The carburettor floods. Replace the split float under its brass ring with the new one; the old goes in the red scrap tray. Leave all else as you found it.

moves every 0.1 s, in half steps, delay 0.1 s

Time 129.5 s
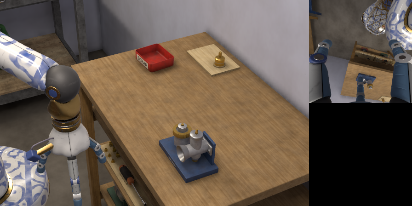C537 R453711460500600500477500597142t500418647i571541647m429541647e379626486

hold
R500494500
R500480500e500482500
R500464500e500464500
R500458500e500456500
R500462500e502458501
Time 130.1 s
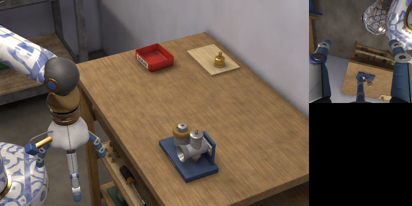C537 R453704460500600500477500597142t500418647i571541647m429541647e379620486

R500472500e502466501
hold
hold
hold
hold
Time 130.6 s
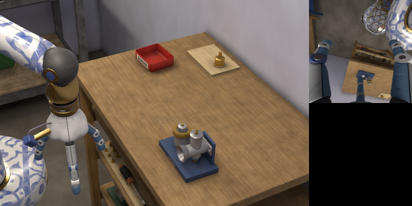C537 R453701460500600500477500597142t500418647i571541647m429541647e379616486

hold
R501498498500502500500
R510496489500510500500
R532494469500528500500
R556492444502550501500
R572492420502566501500
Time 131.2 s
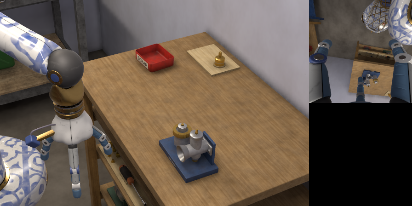C537 R461699451499600501504499600142t500418647i571541647m429541647e388616485

R578498403500574500500
R572504396498572499500
R557510408497562497500e581524465
R537510433497544497500
R518506462497524497500
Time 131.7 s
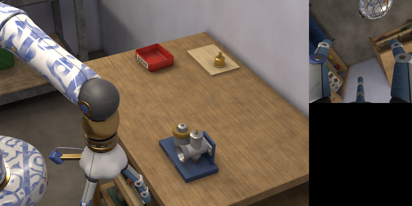C537 R475701429499600501553500585142t500418647i571541647m429541647e413621478

R505500487498508499500
hold
hold
R502500501
B501501501
B504506502
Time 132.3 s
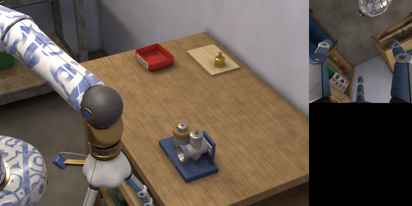C537 R476701427500600500556500583142t500418647i571541647m429541647e414622477

B509514505
B515523508
B520530511
B524537514
B528543516
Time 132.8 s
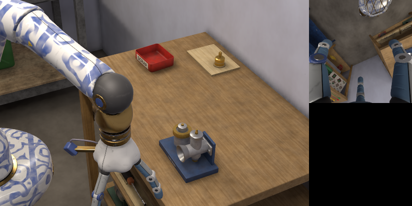C537 R482701443500600500554500584142t500418647i571541647m429541647e420622494

B531548518
B534552519
B536555520
B537557521
B537558522
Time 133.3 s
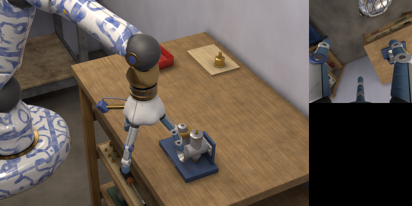C537 R497701487500600500547500588142t500418647i571541647m429541647e430622529

B537557522
B537556521
B535553520
B532549518
B528545516
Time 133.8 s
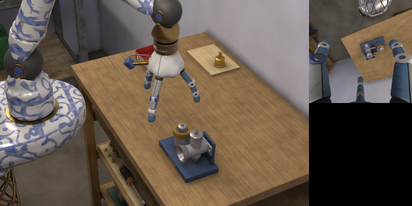C537 R507701527500600500541500591142t500418647i571541647m429541647e437622567

B525539514
B521532512
B517525510
B512518507
B507510504
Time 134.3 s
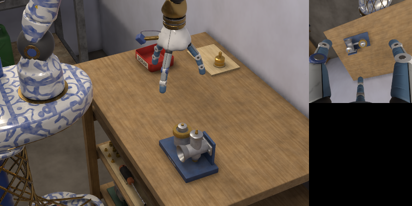C537 R512701554500600500536500593142t500418647i571541647m429541647e440622589

hold
hold
hold
hold
hold
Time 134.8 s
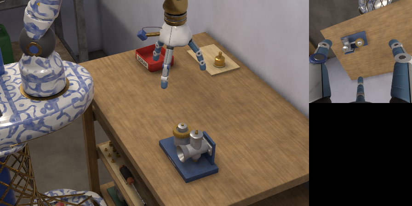C537 R512701556500600500536500593142t500418647i571541647m429541647e440622590

hold
R503510499500546500500t500502500i498499500m502499500
R504522501498590499500t500508500i493496500m507496500
R504528501498606499500t500512500i490494500m510494500
R504526501499606497500t500511500i491495500m509495500
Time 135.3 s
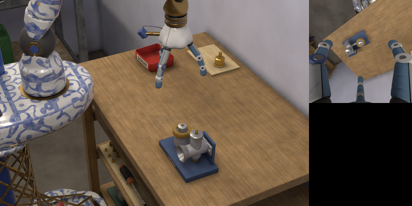C537 R513704556500600499572501570136t500424647i566538647m434538647e442622591

R506526499499608497500t500508500i491495500m509495500
R506526499499608497500t500506500i491495500m509495500
R504526501499608497500t500505500i491495500m509495500
R504526501499606497500t500505500i491495500m509495500
R506526499499608494500t500507500i491495500m509495500
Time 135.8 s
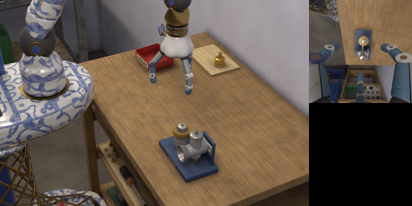C537 R514711556501600498597499476106t500437647i551530647m448530647e446624595

R506526499499608494500t500508500i491494500m509494500
R504526501501608496500t500508500i490494500m510494500e521512526
R504526501501608496500t500508500i492495500m508495500e524514530
R507526500501606496500t500508500i496498500m504498500e522516529
R504526501500608493500t500508500i497498500m503499500e523516527
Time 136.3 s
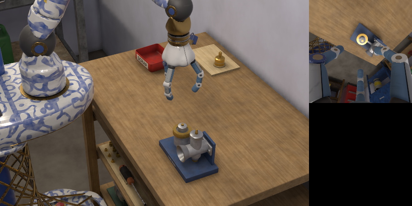C537 R516719555501600496530495405077t500449647i538522647m462522647e452628601

R504526501500606493500t500500499e522518529
R504526501500608493500t500506499i489494498m511494498e525520531
R506526499502606494500t500503500i499500500m501499500e527524532
R506526499501606491500t500505500e528526535
R504526501501606491500
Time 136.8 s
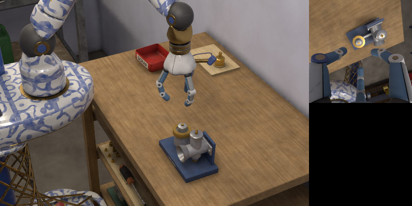C537 R517726555502600494435497424064t500456647i533519647m467519647e459634610

R504526501501608491500i502501500m498501500
R504526501503606492500
R504528501503606492500
R504526501501604491500
R506524499501598491500
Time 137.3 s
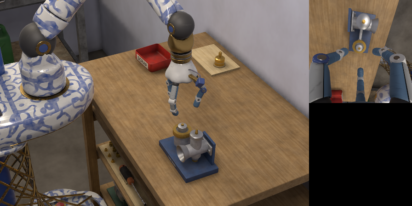C537 R519733555503600492401504515067t500458646i536521647m464521647e467643619

R504514501502560494500
hold
hold
R498500499500500500500
hold
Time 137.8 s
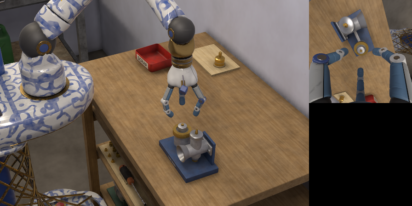C537 R519736555504600492413507549067t500458646i536521647m464521647e469646621

hold
R500498500
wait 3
R500518500500494500500
R500536500499488502500
R502548501499482502500
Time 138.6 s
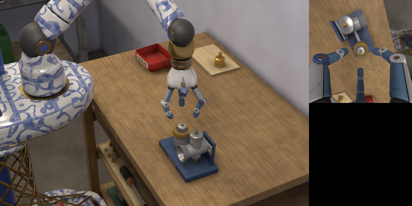C537 R519740555504600491411507545067t500458646i536521647m464521647e470647620

R501552503499482502500
R499546502498488499500
R500534500498494499500
R500530500
R500530500t500503500i497498500m503498500
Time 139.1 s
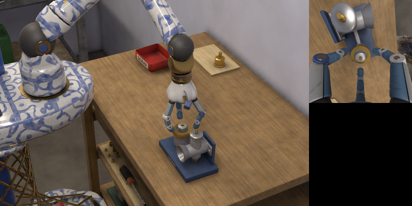C537 R519751555504600491407507536067t500458646i536521647m464521647e474651619

R500528500t500505500i495497500m505497500
R500524500
Rt500505500i495497500m505497500
R500504500t500501500i499499499m501499499
Rt500506498i491495497m509495497
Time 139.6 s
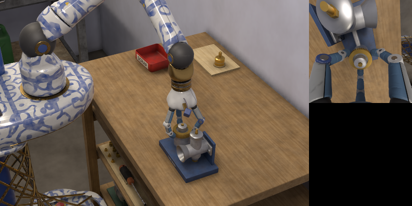C537 R519756555504600491407507536055t500464646i531518646m469518646e475653618

Rt500514496i481489493m520489493
R500500500500496500500t500522492i472484487m529484487
R500498500499480502500t500522492i471483486m529483486e498500499
R500498500498458503500t500520493i473485488m527485488
R500498500498426506500t500518494i475486489m525487489
R500498500496398509500t500517494i477487490m524488490
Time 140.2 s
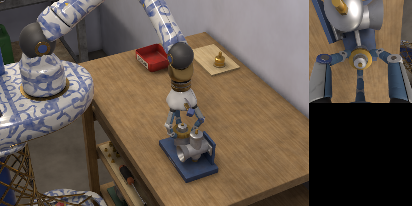C537 R519756555504600491401505514052t500466646i529517646m470516646e475651616

R500498500493386510500t500516495i478488491m523489491
R500498500493384510500t500514495i479488491m522489491
R500498500493384510500t500514496m521489492
R500498500493382510500t500513496
R500498500493384510500
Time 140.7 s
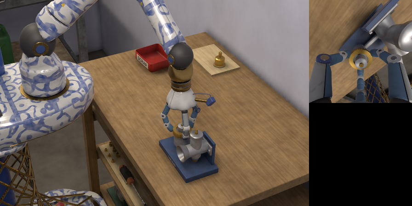C537 R519756556505600492440496420052t500467645i530518647m470517646e471644606

R500498500492386512500
R498498499492384512500m523488491
R498498499493382510500
R499498497492384509500
R501498498492384509500
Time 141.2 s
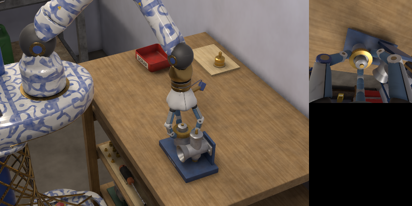C537 R519756556504600492554491416052t500467645i529518646m470517647e467639595

R500498500492386509500t500512497m522490490
R500498500492384509500
R500498500492384509500
R500498500493384510500
R500498500493384510500i481488492m524490490e494494477
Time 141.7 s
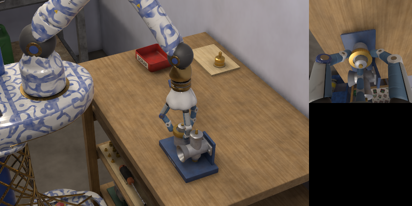C537 R519756556504600492599497510052t500466645i529517646m469516647e464637586

R500498500492384509500
R500500500492384509500
R500498500493384507500t500515496m524491490
R500498500493386507500
R500498500492388509500
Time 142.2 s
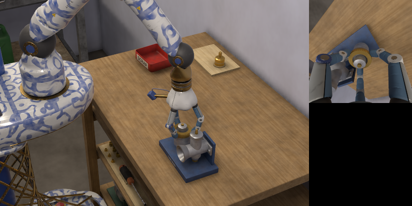C537 R519756556504600492546505589052t500465646i529516645m470516647e462636578

R500498500493408507500
R500498500497436505500t500515495i481491494m521492491
R498498499496466502500t500514495m520493492
Ri482492495m519493493
R500498500498498499500
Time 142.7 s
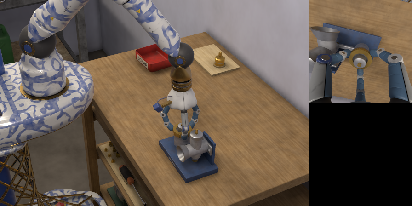C537 R519756556504600492485509598052t500465646i530516645m471516646e461636574

Ri481491494m520492492
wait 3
Rt500515495i480490494m521491492
hold
hold
R500498500498510499500t500508498i489495498m511495497
R500498500499524497500t500499500i499500500m501500500
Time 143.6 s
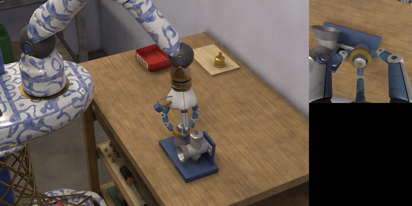C537 R519756556503600492488508599053t500465646i531516646m471517646e461636574

R500498500502550494500i500501500m499500500
R500500500503576492500t500499500i501501500m499501500
R500500500503596492500t500498500i501501500m499500500
R500500500504606491500t500497500i502501500m498501500
R500500500504612491500t500497500i502502500m497501500
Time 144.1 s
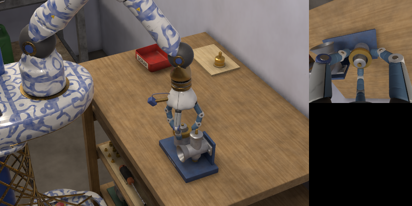C537 R519756556504600492557505582059t500462647i533518646m468518646e462636580

R498500499504612491500m497502500
R500500500504610491500
R500500500507610490500t500499500i501501500m498501500
R500498500507610490500
R500500500505612492500i501501501
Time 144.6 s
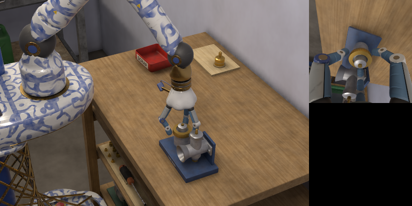C537 R519756555504600492599495491064t500459647i535519646m465520646e465637588

R500500500504612491500
R500500500504610491500
R500500500504610491500
R500500500504608491500
R500500500505610489500
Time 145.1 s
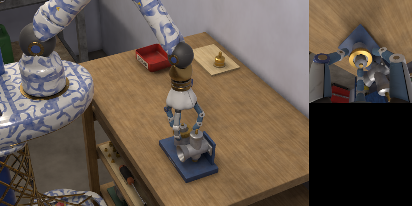C537 R519756555504600491550490414065t500459647i535520647m465520646e468639598

R500500500507612490500e513518539
R500500500505610492500
R500500500504610491500
R500500500504610491500
R498500499505610489500
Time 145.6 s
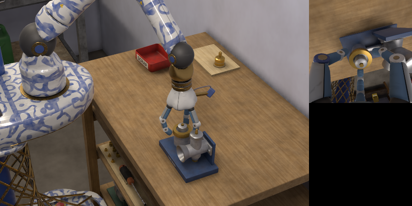C537 R519756555504600491441495419065t500459647i535520647m465520646e472645608

R499500502505610489500
R500500500505610492500
R500500500505610492500
R500500500504606491500t500503500i497499500m502499500
R499500502503586492500t500505500i495497500m504498500
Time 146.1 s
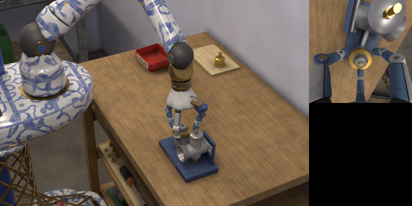C537 R519756555504600491400504500065t500459647i535520647m465520646e475651616

R500500500503558495500t500505500m504498500
Rt500505500i496498500m504498500
R500500500500496500500t500505499i494497498m506497499
R500500500498460503500t500514496i482490493m518490494
R500500500496432507500t500522491i472484486m527484487
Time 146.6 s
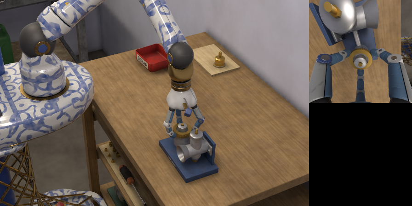C537 R519756555504600491404507529055t500465647i530518647m469518646e475652617

R500498500495410508500t500520493i474485489m525486489
R500498500496394509500t500517494i478486490m522487491e490478475
R498498499495388511500t500515495i479487491m520488492
R498498499493388510500i480488492m519488493
R498498499493386510500t500514496i481488492m519489493
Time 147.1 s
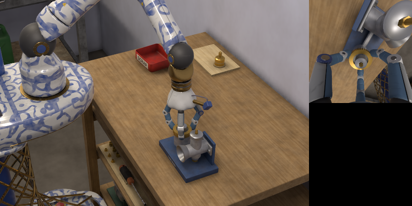C537 R520756555504600492426498433052t500467645i529518647m470518646e472646609

R498498499493388510500
R498498499493388510500m520489492
R498498499493388510500
R498498499493388510500
R498498499492388509500
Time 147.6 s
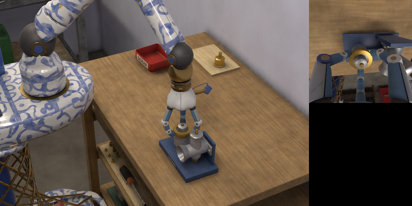C537 R519756556504600493512492401052t500467645i529518647m470518646e469640599

R500498500492388509500
R501498498492390509500t500513496m519488492
R501498498492388509500
R501498498492388509500
R500498500492388509500i482488493
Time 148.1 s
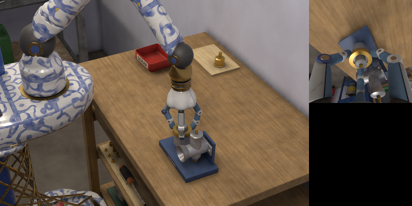C537 R519756556504600492593493463052t500466645i529517646m470518647e465637590

R500498500492388509500t500514496m520489492
R499498497493388510500t500515495i482488492m521489491
R499498497493388510500i482488493
R500498500493388507500
R500498500493388507500t500517495i480488493m521488491
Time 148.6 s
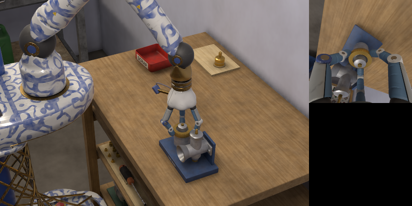C537 R519756556504600492577502563052t500465646i529516645m470517646e462636581

R501498498493390510500
R501498498493392510500
R501498498494410506500
R501498498495436504500t500517494i481490493m519489492
R500498500496466502500
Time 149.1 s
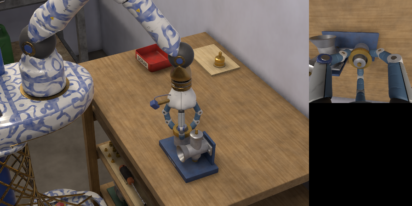C537 R519756556504600492495508600052t500465647i529516645m471517646e460636573

Rt500515495i483490494m517489493
hold
hold
R501500498498510499500t500508498i491495498m509495498
R500500500499524497500t500501500i499500500m500500501
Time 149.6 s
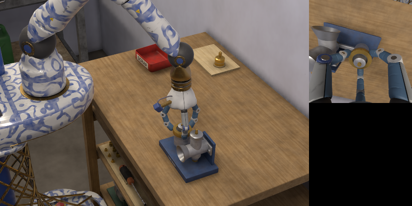C537 R519756555504600492488508599053t500465647i530516645m470517646e460636573

R500500500499550494500t500499500i500501500m499500500
R500500500500576493500t500498500i501501500m499500500
R500500500503596492500t500498500i501501500m498500500
R500500500505608492500t500497500i501501500m498500500
R500500500507612490500t500497500i502502500m497501500
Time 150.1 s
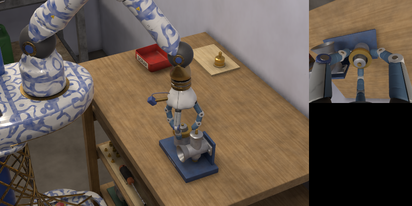C537 R519755555504600491549506587058t500462647i532517646m468519646e462636580

R500500500504612491500e513502539
R500500500504612491500
R502500501504610491500t500499500i501501500
R500500500505610492500i501501501m499501500
R500500500507610490500i501501501
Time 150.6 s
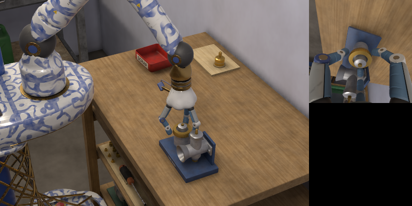C537 R519755555504600491599495490064t500459647i534519646m466520646e465637589

R500500500505610489500
R498498499504610491500i501501500
R500500500505610492500
R500500500505610492500
R500500500504610491500
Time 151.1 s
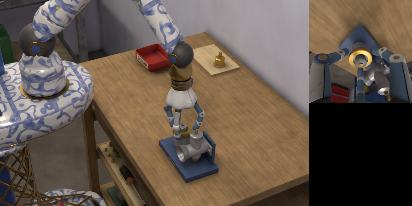C537 R519755555504600492550491414065t500459647i536520647m465520646e468640598

R499500502504610491500
R499500502505612489500
R498500499505612489500
R500498500504610491500e514524540
R500500500505610492500
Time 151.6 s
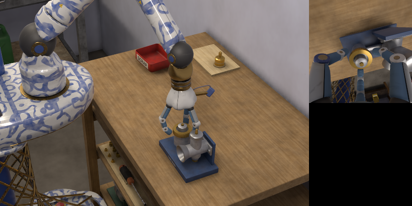C537 R519755555504600491449495414066t500459647i536521647m465520646e471644608

R500500500505610492500
R500500500504610491500
R500500500504608491500
R500500500504606491500t500503500i498499500m502499500
R500500500503586492500t500505500i496498500m504498500
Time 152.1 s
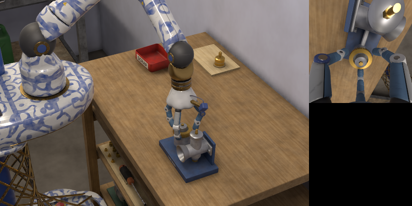C537 R519755555504600491401505510065t500460647i535520647m465520646e474651617

R500500500503558495500t500506500
Rt500505500i496497500m504498500
R500500500500496500500t500503499i497498499
R500500500498462503500t500510497i488493496m512493497
R500500500497432505500t500518494i478487492m521488492e494486487
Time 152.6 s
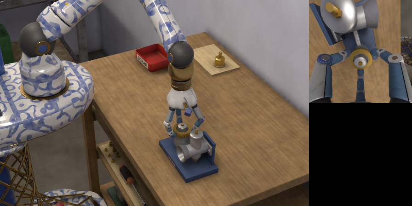C537 R519755555504600491403506524054t500465646i531518646m470517646e475652617

R498498499495408508500t500520493i476486490m524486490
R497498501493394510500t500518494i478487491m522488491
R500498500495388511500t500516494i481488492m520490492
R498498499495386511500t500514495i482489493m518491493
R498498499493388510500t500512496i483489493
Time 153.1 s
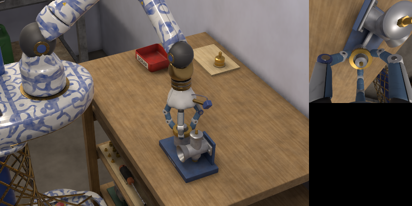C537 R520755556504600492425497433052t500467645i530518646m470517646e472646610

R498498499493386510500t500513496
R498498499493388510500t500514496i480487492m520489492
R500498500493390510500t500515496i479486491m522489491
R501498498493388510500
R501498498493386510500
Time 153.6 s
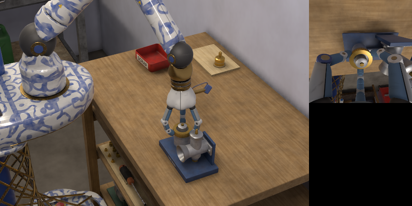C537 R519755556504600492512492401052t500467645i530518646m470517646e468640599

R501498498492388509500i480486491
R501500498492388509500
R500500500492388509500
R500500500492388509500t500514496i481487492m522490491
R502500501492388509500
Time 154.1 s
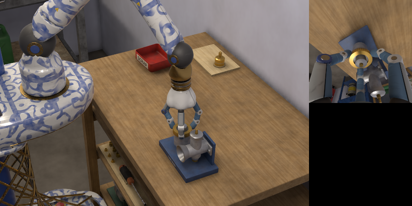C537 R519755555504600492596494473052t500467645i529518646m470517647e465637590

R502500501492388509500
R500500500493388510500
R500500500493390510500
R500500500493388507500
R500500500493388507500t500516495i483488494
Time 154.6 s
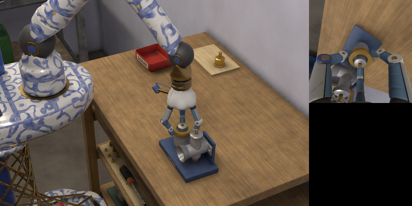C537 R519755556504600492578502563052t500466646i529517645m469516646e462636581

R500500500492388509500
R500500500492392509500e493500481
R500500500494412506500i484489495m521493492
R500500500495436504500
R500500500496466502500
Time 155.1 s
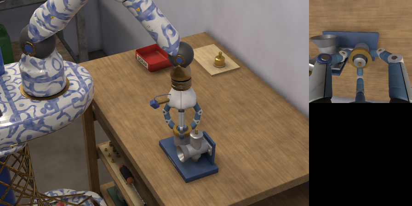C537 R519755556504600492495508600052t500465646i530516645m471516646e460636574

R500500500497488501500
hold
hold
Ri482491495m519492493
R500500500498502499500t500513496i486493496m514494495
R500500500498510499500t500504499i495498499m505498499
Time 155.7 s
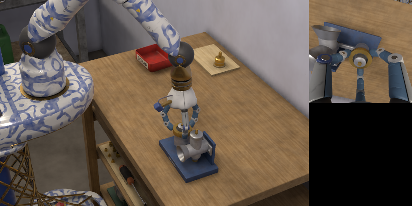C537 R519755556504600492485508599052t500465647i531516645m471516645e460636574

R498500499498522496500t500499500i500500501m499500500
R498500499499550494500t500499500i501500500m499500500
R500500500503576492500t500498500i501501500m499501500
R500500500504596491500t500498500i502501500m499501500
R500500500504606491500t500496500i503502500m497501500
